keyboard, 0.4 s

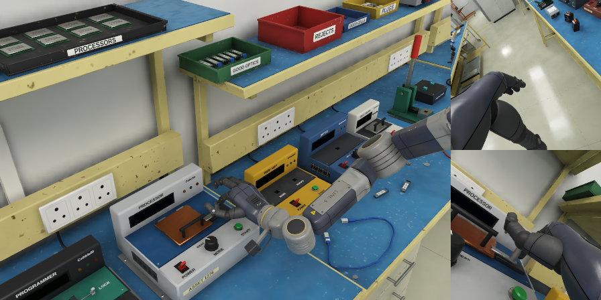R -21 742 875, -52 64 56, -44 -77 46, 0, tips 79 77 79, 21 54 126, 4 102 125, -13 103 122, -29 101 104. L 384 449 331, -11 98 14, 67 -3 74, 96, tips 15 12 123, 21 -106 124, 4 -106 125, -13 -107 122, -28 -104 102. Camera 836, -1 54 84, 100 2 0

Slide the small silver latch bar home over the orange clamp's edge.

R> a5 s4 thumb -1 0 0 index 1 0 0 L> d1 r1 w1
